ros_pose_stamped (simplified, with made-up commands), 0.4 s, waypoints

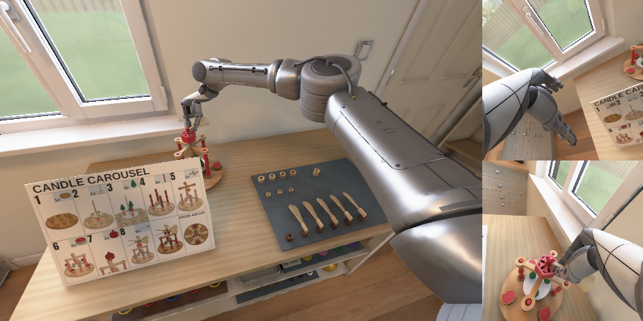R 783 72 1016, -16 14 -98, 63 78 1, 0, tips 17 39 134, 17 61 136, 7 49 68, -11 46 60. L 455 482 1227, 0 -1 -100, -97 -26 0, 104, tips 9 10 133, 25 -112 135, 6 -113 135, -11 -113 131. Base. Camera 138 -11 1387, 74 -12 -66, -16 -99 0
right_pose: {position: {x: 0.7826, y: 0.0718, z: 1.0159}, orientation: {x: -0.331, y: -0.938, z: -0.040, w: 0.100}}
right_gripper: {position: 0.0000}
right_thumb: {thumb_x: 0.0166, thumb_y: 0.0390, thumb_z: 0.1344}
right_index: {index_x: 0.0172, index_y: 0.0608, index_z: 0.1362}
right_middle: {middle_x: 0.0068, middle_y: 0.0488, middle_z: 0.0681}
right_ring: {ring_x: -0.0109, ring_y: 0.0464, ring_z: 0.0600}
left_pose: {position: {x: 0.4550, y: 0.4818, z: 1.2265}, orientation: {x: 0.794, y: -0.608, z: 0.003, w: 0.002}}
left_gripper: {position: 0.1037}
left_thumb: {thumb_x: 0.0088, thumb_y: 0.0100, thumb_z: 0.1331}
left_index: {index_x: 0.0249, index_y: -0.1124, index_z: 0.1348}
left_middle: {middle_x: 0.0065, middle_y: -0.1126, middle_z: 0.1353}
left_ring: {ring_x: -0.0113, ring_y: -0.1132, ring_z: 0.1313}
base: {forward: 0.0000, left: 0.0000, turn_left: 0.000}

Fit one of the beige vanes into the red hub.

right_pose: {position: {x: 0.7827, y: 0.0718, z: 1.0159}, orientation: {x: -0.331, y: -0.938, z: -0.040, w: 0.100}}
right_gripper: {position: 0.0045}
right_thumb: {thumb_x: 0.0165, thumb_y: 0.0355, thumb_z: 0.1345}
right_index: {index_x: 0.0172, index_y: 0.0647, index_z: 0.1356}
right_middle: {middle_x: 0.0068, middle_y: 0.0482, middle_z: 0.0683}
right_ring: {ring_x: -0.0108, ring_y: 0.0456, ring_z: 0.0606}
left_pose: {position: {x: 0.4550, y: 0.4816, z: 1.2266}, orientation: {x: 0.794, y: -0.608, z: 0.003, w: 0.002}}
